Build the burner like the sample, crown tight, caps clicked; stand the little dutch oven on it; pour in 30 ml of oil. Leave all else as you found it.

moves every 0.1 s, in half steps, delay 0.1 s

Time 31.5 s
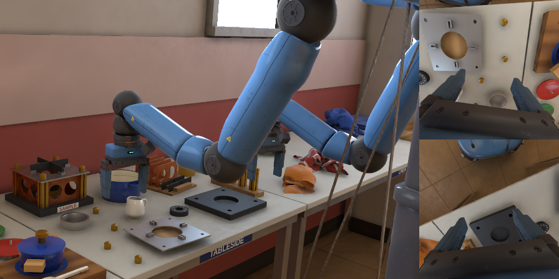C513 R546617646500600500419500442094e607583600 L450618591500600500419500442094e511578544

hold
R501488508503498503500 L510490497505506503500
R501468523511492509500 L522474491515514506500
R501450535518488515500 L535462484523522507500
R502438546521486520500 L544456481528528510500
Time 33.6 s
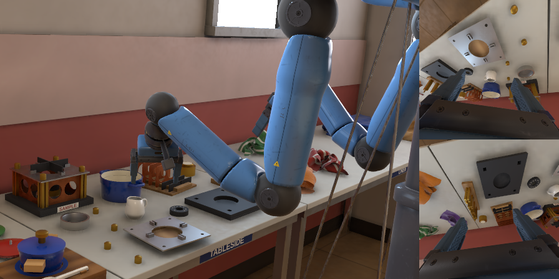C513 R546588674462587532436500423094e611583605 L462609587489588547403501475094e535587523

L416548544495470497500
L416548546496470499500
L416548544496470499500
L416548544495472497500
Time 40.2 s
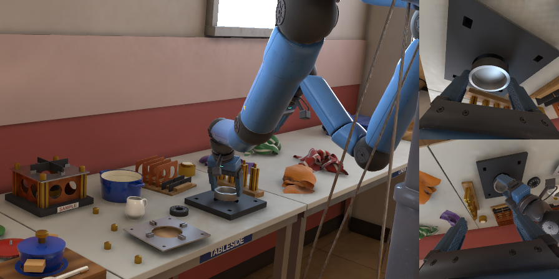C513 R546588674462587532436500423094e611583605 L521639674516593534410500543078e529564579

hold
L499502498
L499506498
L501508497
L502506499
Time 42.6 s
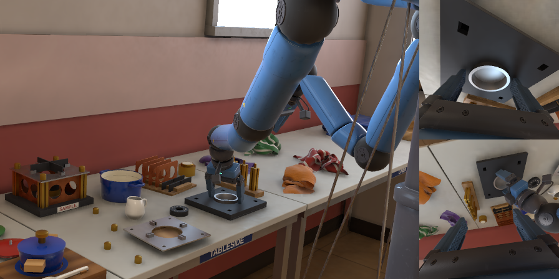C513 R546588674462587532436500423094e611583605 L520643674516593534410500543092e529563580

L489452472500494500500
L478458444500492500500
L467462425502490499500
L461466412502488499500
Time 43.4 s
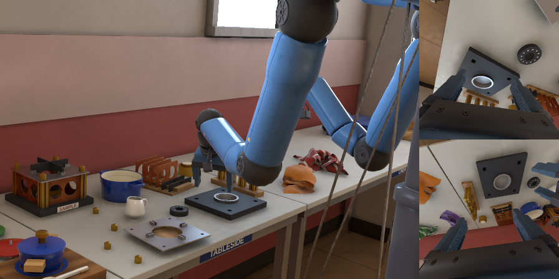C513 R546588674462587532436500423094e611583605 L506625639511592538404500528092e531583547

L458470404500488500500
L458470404500488500500
L458468402502488499500
L458468402502488499500
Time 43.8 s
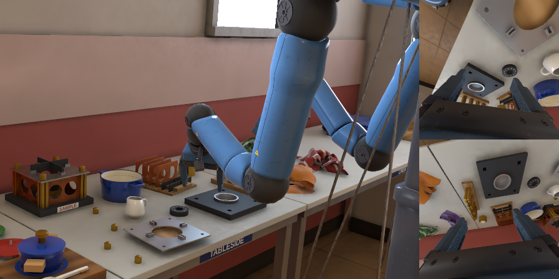C513 R546588674462587532436500423094e611583605 L498618620508591540402500520092e535586532

L458470404500488500500
L458470404500488500500
L458470404500490500500
L458470404499490498500
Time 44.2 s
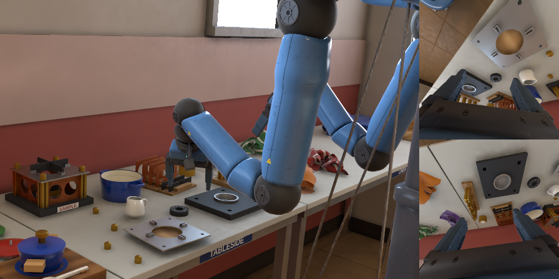C513 R546588674462587532436500423094e611583605 L489611599505591541401500512092e539587523

L456470405499488498500
L458474404502486499500
L466486421502488499500
L475502443500492500500
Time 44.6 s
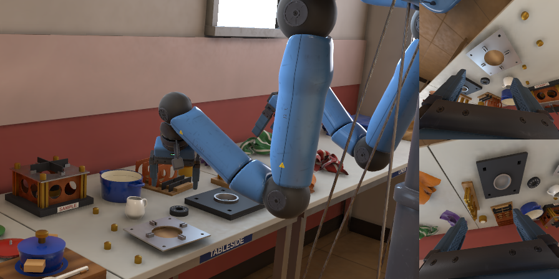C513 R546588674462587532436500423094e611583605 L480606577501590543400501502092e543588519

L483506468
L494504489498498501500
R500500500
L500500500
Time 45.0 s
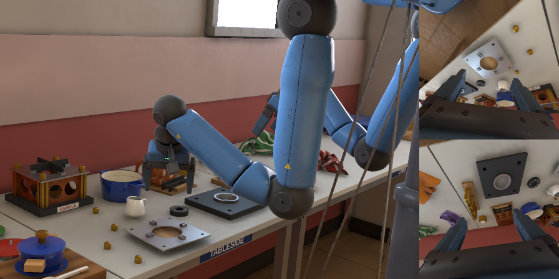C513 R546588674462587532436500423094e611583605 L479607575501591542400500501092e544588519

hold
B502499503
L500500500 B506496512
B512492524
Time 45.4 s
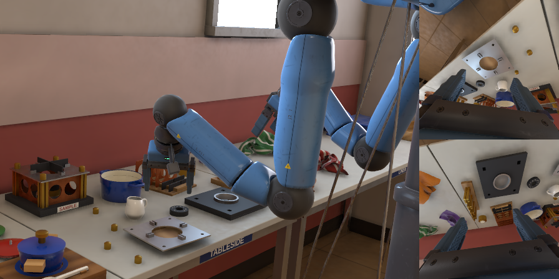C513 R543588674461587531438500421094e610583606 L478607573499591542400500498092e544588519

B518488536
B524484546
B528482555
B532480562
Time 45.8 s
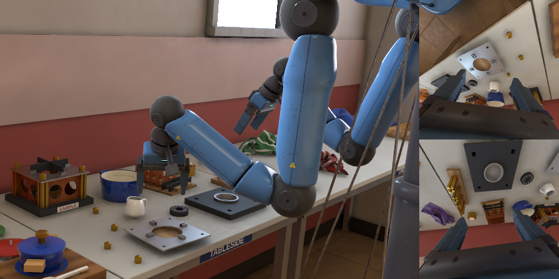C513 R521588678457587525451500413094e599583619 L472607568493591542401500483092e546588524

B535479568
B537478572
B538477573
B538477573
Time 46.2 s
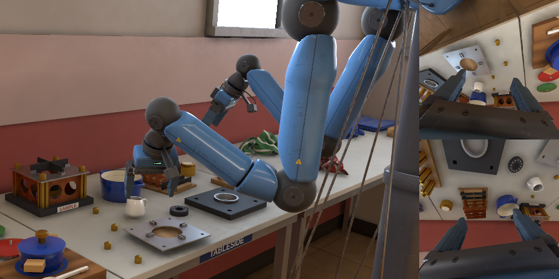C513 R493588677453587516469500405094e578583636 L466607560485591539407500464092e547588532

B536478571
B534479567
B531481561
B527483553
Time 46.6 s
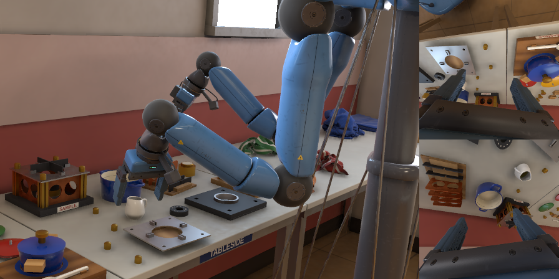C513 R463588670450587505489500401094e555583648 L462607550477591535416500445092e547588539

B522486544
B517489534
B511493522
B505496511
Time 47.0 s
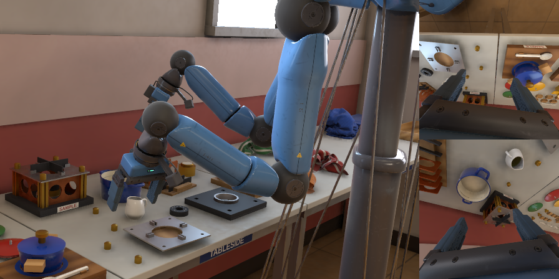C513 R447588664450587500501500400094e542583652 L460607544474591533423500436092e546588543

hold
hold
hold
hold
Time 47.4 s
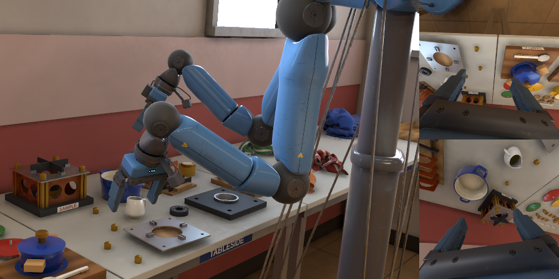C513 R448588663450587500501500400094e542583652 L461607544473591533423500436092e546588543

hold
hold
hold
hold
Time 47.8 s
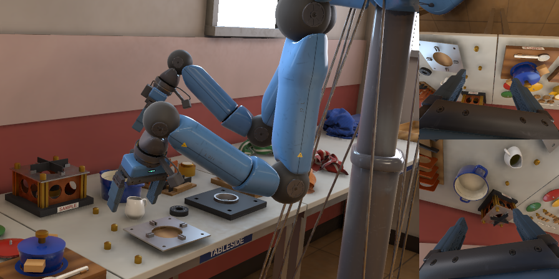C513 R448588664450587500501500400094e542583652 L460607544473591533423500436092e546588543

R515518495501500496500
R528542489501498489496
R541562484501496483500
R551576481500496479494
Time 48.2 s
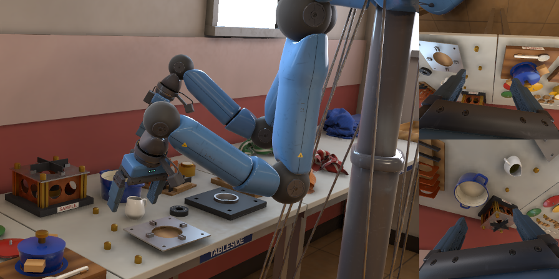C513 R455599661459591499503501400092e547584651 L460607544473591533423500436092e546588543

R556584478501496479500
R558586477501496479500
R558584479501496477500
R556584479501496477495
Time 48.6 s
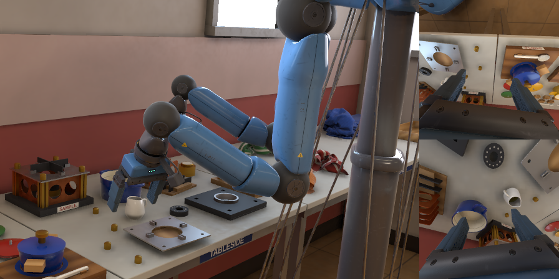C513 R468618656475597499506501400083e557586649 L460607544473591533423500436092e546588543

R556584479501496477500
R556584479501496477500
R555584480501496477500
R549578482501496477497
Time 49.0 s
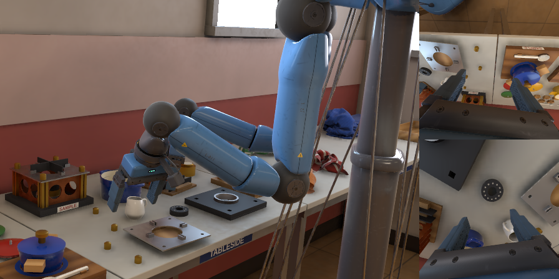C513 R480637652493600500509500400080e563587648 L460607544473591533423500436092e546588543

R536562486501498483500
R520544491501498489500
R510524497
hold
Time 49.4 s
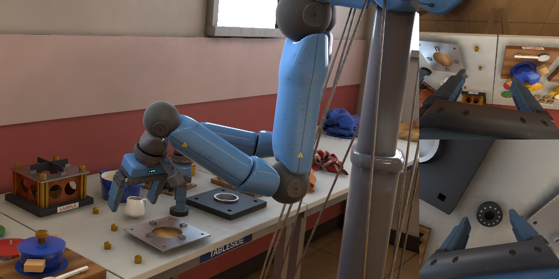C513 R484645650500600500510500401080e564587647 L460607544473591533423500436092e546588543

hold
hold
hold
R497510499
R497522497498502501500
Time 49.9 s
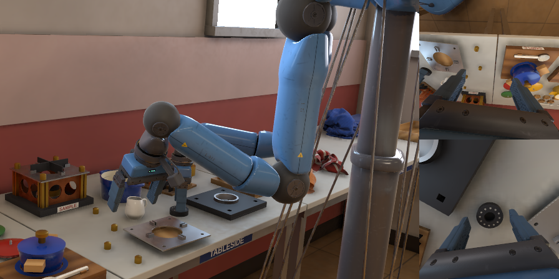C513 R484646650500600500510500401080e564587647 L460607544473591533423500436092e546588543

R499524498
R500520500500500500500
R500512500
hold
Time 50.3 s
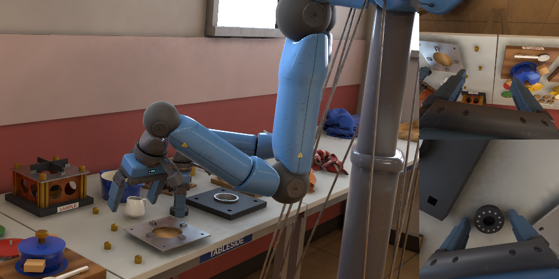C513 R484651650500600500510500400080e563587647 L460607544473591533423500436092e546588543

hold
R500498500500500500460
R502498499500500500460
R500500500500500500460
R500500500
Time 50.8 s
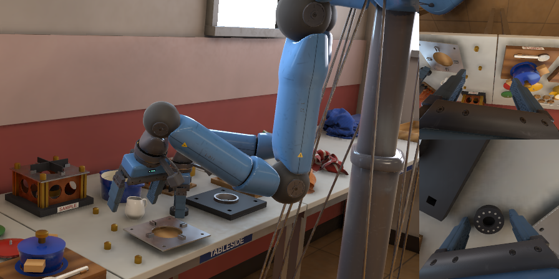C513 R484651650500600500510500400073e563587647 L460607544473591533423500436092e546588543

R500500500500500500460
R500500500500500500460
R500500500500500500490
R500500500500500500490
R500500500500500500490
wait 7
R500476506500494500500
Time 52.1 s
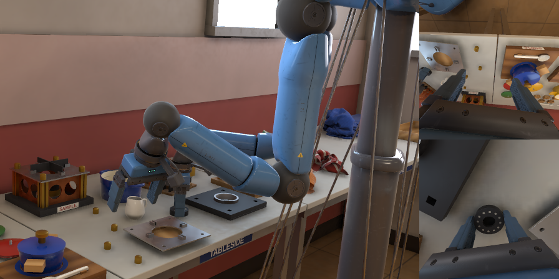C513 R484651650500600500510500400057e563587647 L460607544473591533423500436092e546588543

R502448512500486500500
R502422518500476500500
R500408527500468500500
R500408544500464500500
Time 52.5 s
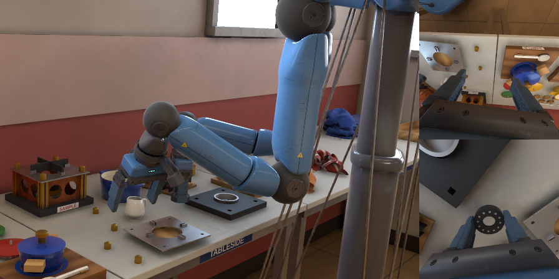C513 R484635654500600499527500404057e563587648 L460607544473591533423500436092e546588543

R501418563502460499500
R504442583502458499500
R503466598500460500500
R502486604500462500500
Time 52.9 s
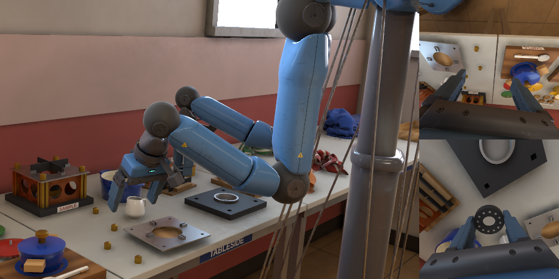C513 R484621674499600499558499419057e558586651 L460607544473591533423500436092e546588543

R501496607502464499500
R501498607502464499500
R503500606502466499500
R504500608503466501500
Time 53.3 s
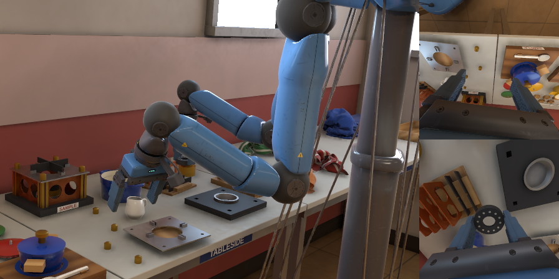C513 R484621695500600499576499435057e552585658 L460607544473591533423500436092e546588543

R502500609503466501500
R502500609502466499500
R504498608502464499500
R504498608500464500500
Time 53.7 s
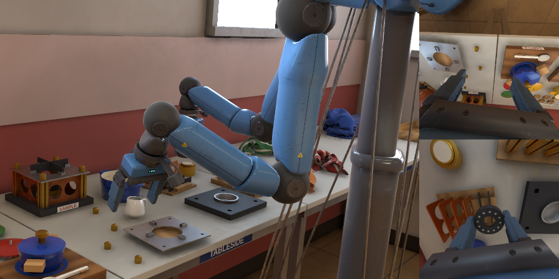C513 R485621719500600499590500457057e545581669 L460607544473591533423500436092e546588543

R501502607500466500500
R501510605503464501500
R502520602503462501500
R503540594502462499500
